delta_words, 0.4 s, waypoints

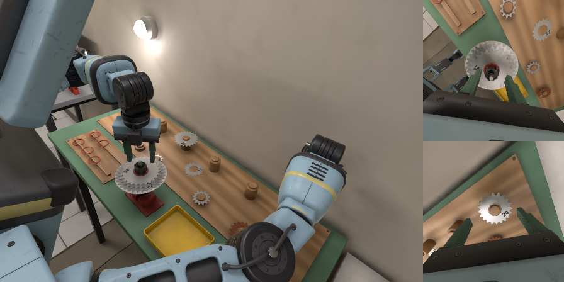R 303 560 432, -1 100 0, 45 1 -89, 99. L -152 476 501, 1 100 -1, 100 -1 2, 52. Base. Camera 652, 6 62 78, 100 -10 0

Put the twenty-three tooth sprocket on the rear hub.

R right 0 L right 32 up 13 away 76 tipaway 1 cw 7 open 40
